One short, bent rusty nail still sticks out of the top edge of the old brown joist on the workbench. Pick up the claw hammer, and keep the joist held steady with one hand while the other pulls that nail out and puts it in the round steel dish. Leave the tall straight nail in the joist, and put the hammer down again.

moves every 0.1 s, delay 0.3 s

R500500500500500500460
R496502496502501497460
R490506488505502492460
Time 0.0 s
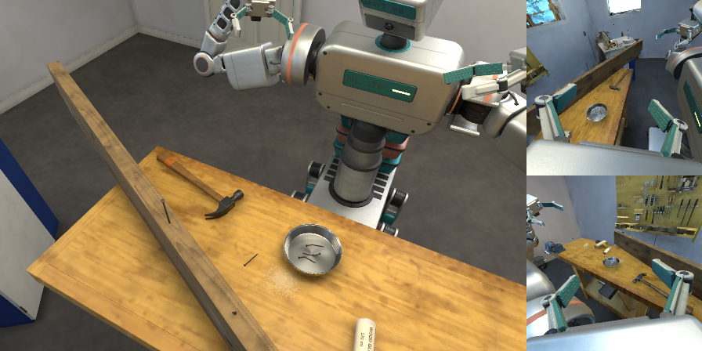C546 R507616500516526405403486480144e454673563 L602600411407537510523535591144e705646382

R481512477509505484500
R472518467513507477460
R466522460516509472460
R464525457517510470469
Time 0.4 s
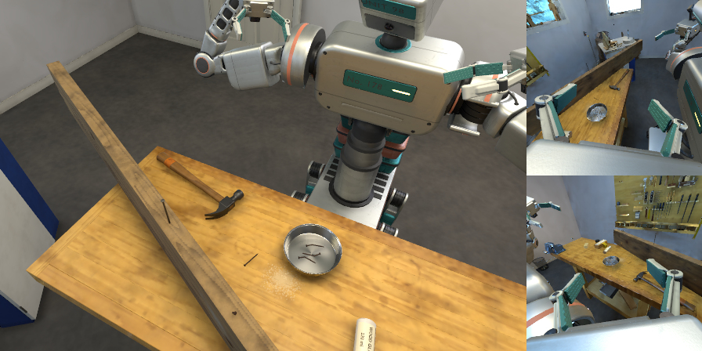C546 R504618497516529406402494481104e454674563 L602600411407537510523535591144e705646382

R464526456518512469500
R465526457518513469500
R467526459519515470500
R469526461519516471500
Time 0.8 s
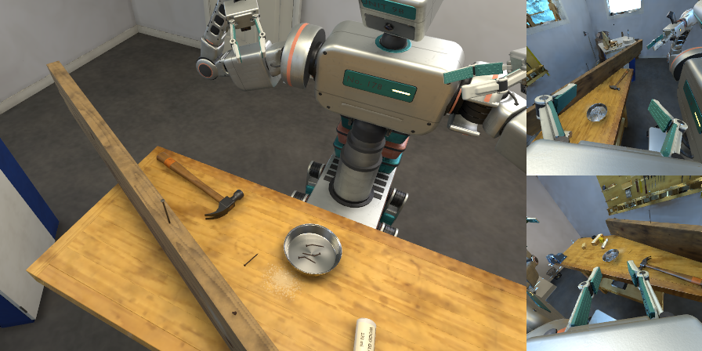C546 R492626482519543412405532495058e456675565 L602600411408537510523535591144e705645382

R470527462519517472500
R471527463519518473500
R473527464519519473500
R475527466520520474500
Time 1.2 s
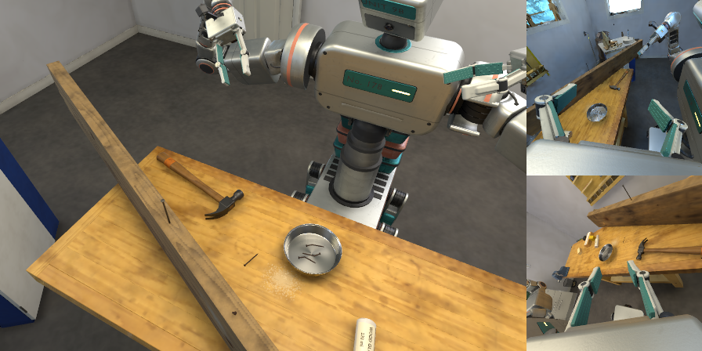C546 R484634470521554419419557517058e455669567 L602600411407537510523535591144e705645382

R478528468520521475500
R479528469520522476500
R481528470520523477500
R482528471520524478500
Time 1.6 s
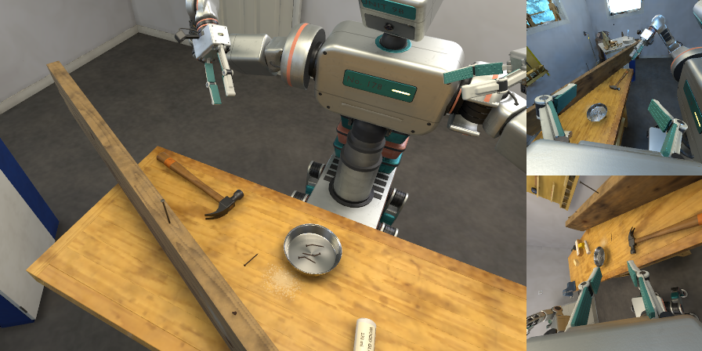C546 R475644457523567430449570550058e452657567 L602600411407537510523535591144e705645382

R484528473520525479500
R486528475520526480500
R487528476520526481500
R489529477521526482500e497455472
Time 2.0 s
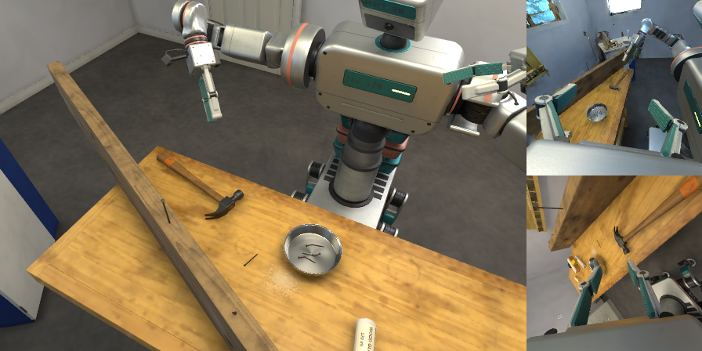C546 R470652449524576439478565573058e450642563 L602600411407537510523535591144e705645382

R491531478521527483500
R494533479521528485500
R496536480520528486500
R498539481520529488500
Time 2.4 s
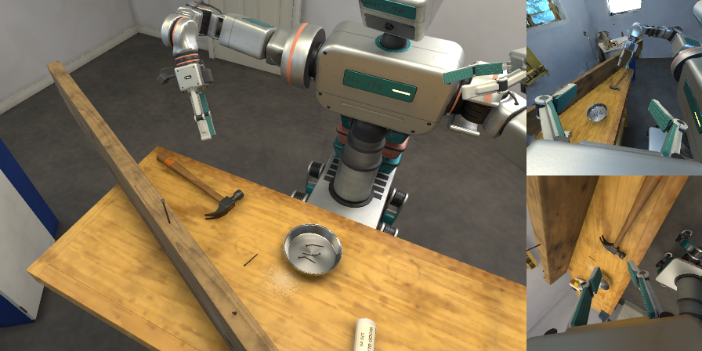C546 R466663441525585454518543589058e450626555 L602600411408537510523535591144e705645382

R500541482520528489500
R502540483519527490500
R502535485516524492500
R502528488513519493500e500494469
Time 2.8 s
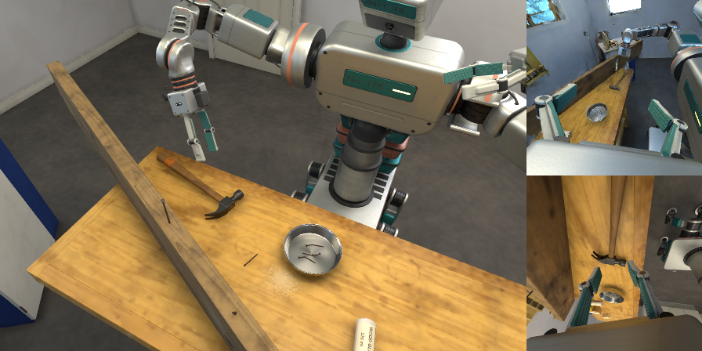C546 R465674435524591466547520586058e450616542 L602600411408537510523535591144e705645382

R501519492509513495500
hold
hold
hold
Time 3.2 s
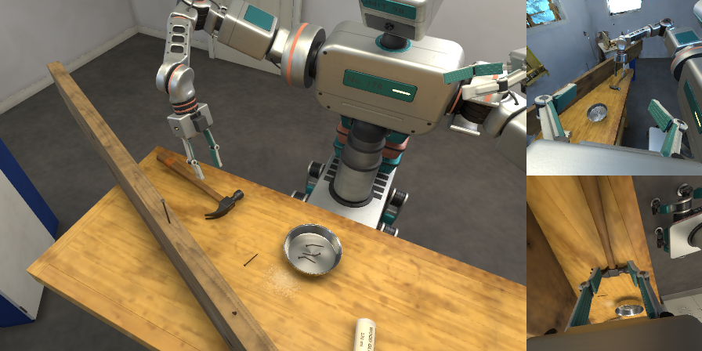C546 R466684431525594476567501575058e450612530 L602600411408537510523535591144e705646382

hold
hold
R501511494
R502520489500498500500
